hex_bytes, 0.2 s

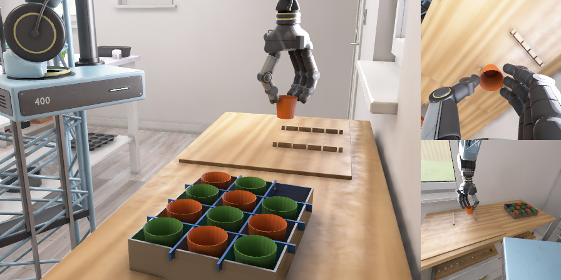R 198 212 1107, 3 100 1, 93 -3 38, 49, tips 0 -36 176, 30 33 178, 0 37 178, -30 33 178. Camera 356, 0 29 96, 100 0 0

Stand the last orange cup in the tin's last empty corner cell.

60A6D380E800800800C60800800800800800800800800800800800800
